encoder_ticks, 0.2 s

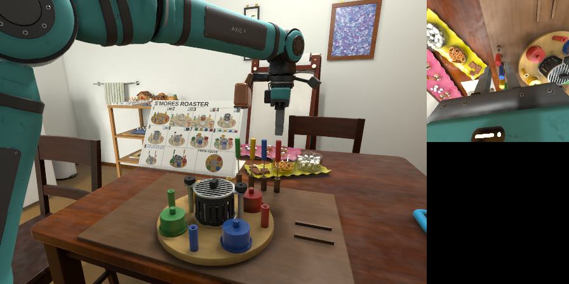R joints 28 15 81 0 84 -124, 723 -346 207, 0 0 -100, -99 -10 0, 30. Camera 36 -459 359, 87 41 -27, 42 -91 -3
2363,2213,2972,2052,3003,640,30

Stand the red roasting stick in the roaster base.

2364,2214,2996,2052,2979,639,30
